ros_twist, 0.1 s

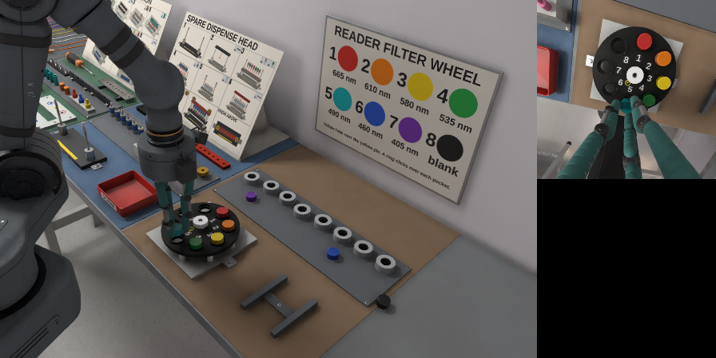R 370 -104 73, 0 0 -100, 59 -81 0, 23. Base. Camera -197 -570 705, 73 35 -59, 44 -90 3

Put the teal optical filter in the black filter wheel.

twist: {linear: {x: -0.003, y: 0.000, z: -0.042}, angular: {x: 0.00, y: 0.00, z: 0.00}}
gripper: {position: 0.015}
cmd_vel: {linear: {x: 0.000, y: 0.000}, angular: {z: 0.00}}
